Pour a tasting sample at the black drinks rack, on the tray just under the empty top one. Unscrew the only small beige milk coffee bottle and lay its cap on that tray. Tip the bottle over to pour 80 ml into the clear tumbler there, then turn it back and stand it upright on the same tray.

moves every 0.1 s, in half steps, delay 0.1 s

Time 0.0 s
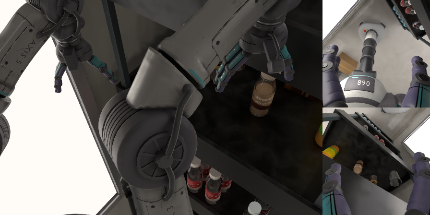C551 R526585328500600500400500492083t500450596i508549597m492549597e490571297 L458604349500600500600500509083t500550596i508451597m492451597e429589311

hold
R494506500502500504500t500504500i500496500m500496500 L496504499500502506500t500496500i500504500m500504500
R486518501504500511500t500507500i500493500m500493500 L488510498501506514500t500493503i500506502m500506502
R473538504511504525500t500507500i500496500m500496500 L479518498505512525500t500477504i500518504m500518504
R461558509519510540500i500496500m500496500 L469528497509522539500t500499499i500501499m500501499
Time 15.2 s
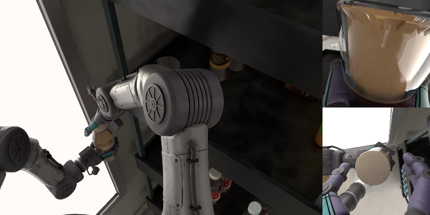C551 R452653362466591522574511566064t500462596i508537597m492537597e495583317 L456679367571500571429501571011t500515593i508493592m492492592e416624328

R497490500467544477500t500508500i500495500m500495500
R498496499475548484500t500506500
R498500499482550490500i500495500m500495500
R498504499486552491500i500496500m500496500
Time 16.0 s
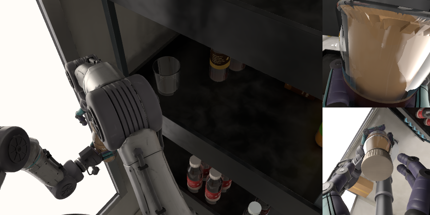C551 R452653362493600504600507496050t500468596i508530597m492530597e479586316 L456679367571500571429501571012t500515593i508493593m492491592e416624328

R500500500498512499500t500502500i500498500m500498500
Rt500498500i500503500m500502500
R501500498500500500500m500502500
hold
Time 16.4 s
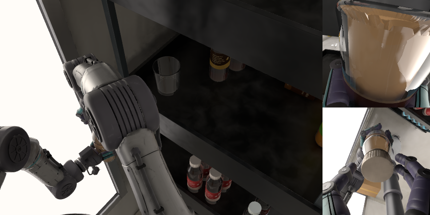C551 R452653362494600503599506488047t500470596i508528597m492528597e480587317 L456679367571500571429501571012t500515593i508493593m492491592e416624328

hold
hold
Rt500504500i500497500m500497500
R501498498t500507500i500493500m500493500
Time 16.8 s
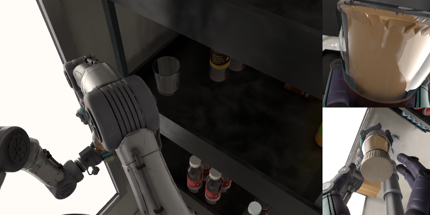C551 R452653362495600503599506488048t500470596i508530597m492529597e480587317 L456679367571500571429501571012t500515593i508493593m492491592e416624328

Rt500510500i500490500m500490500
Rt500511500i500489500m500489500
Rt500504499i500497499m500497499
Rt500517494i500488496m500487496
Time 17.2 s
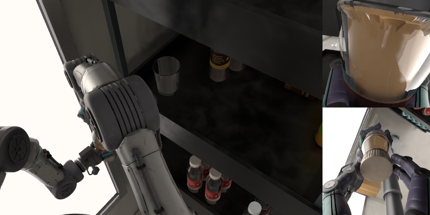C551 R452653362495600503599506488032t500478596i508521597m492521597e480586317 L456679367571500571429501571012t500515593i508493593m492491593e416624328

Rt500530484i500477491m500476490
Rt500536476i500471486m500469485
hold
R500498500t500535476i500470485m500468484
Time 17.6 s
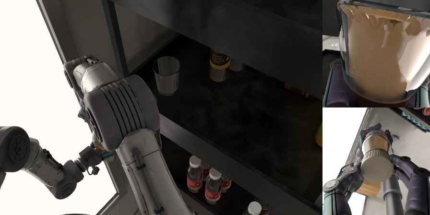C551 R452653362495600503599506488028t500481595i508520596m492520596e480587317 L456679367571500571429500571012t500515593i508493593m492491593e416624328

hold
Lt500471479
hold
hold
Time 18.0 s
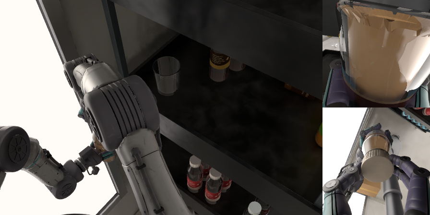C551 R452653362495600503599506488028t500481595i508519596m492520596e480587317 L456679367571500571429500571011t500515593i508493593m492491593e416624328

hold
R501496498
hold
hold
R500498500500494500500
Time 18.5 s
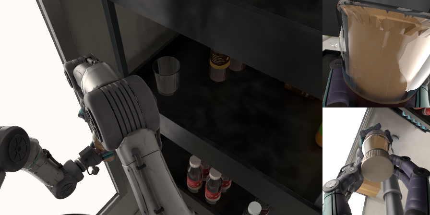C551 R452653362495600503599506488028t500481595i508519596m492520596e480586317 L456679367571500571429500571011t500515593i508493593m492491593e416624328

R500498500500490500500
R501496498500486500500
R501496498500480500500
R500498497501478498500
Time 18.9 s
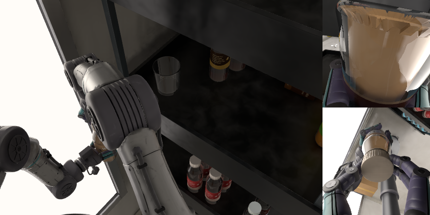C551 R452653362494600503600506496028t500481595i508520596m492520596e481587318 L456678367570501571429500570011t500515593i508493593m492491593e416624328

R500498500503476500500
R500496500503476500500
R501496498501476498500
R500496497500474500500
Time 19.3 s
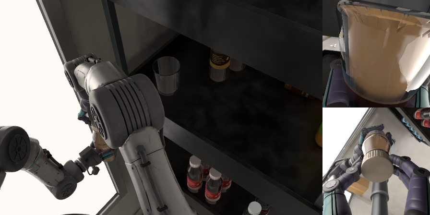C551 R452653362495600503599505512028t500481595i508520596m492520596e482587318 L456679367570501572428500570011t500515593i508493593m492491592e416624328

R500498497500474500500
R501498498503474500500i500472486
R500496500503472500500
R500496497501472498500
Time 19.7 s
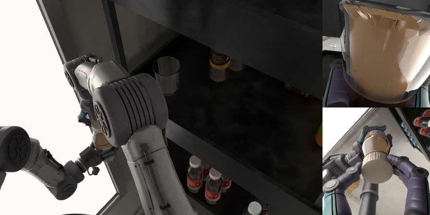C551 R452653362494600503596505529027t500481595i508517596m492521596e483587319 L456679367569500572428499569011t500515593i508493593m492491592e416624328

R500496497501474498500
R501496498500478500500
R501496498502480501500
hold
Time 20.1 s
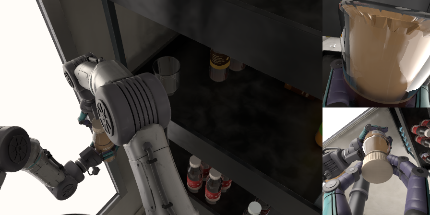C551 R452653362494600502590504543027t500481595i508517596m492521596e484587319 L456679367569500572428499569011t500515593i508493593m492491592e416624328

hold
R500498497501486498500
R500498497501476498500
R501496498501470498500
